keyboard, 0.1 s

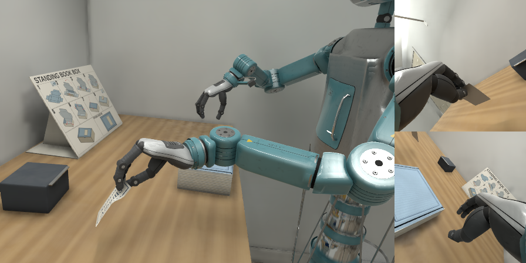R 74 284 1047, -7 100 -4, -97 -8 -25, 47, tips 15 16 124, 21 78 126, 4 78 125. L -121 287 507, -64 71 -30, 63 71 31, 0, tips 15 -41 123, 22 -50 125, 4 -53 125. Base. Camera 439, 3 32 95, 100 -8 0

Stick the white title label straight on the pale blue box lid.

R> a5 r1 s18 k1 q3 l2 L> d10 r2 w18 e2 j1
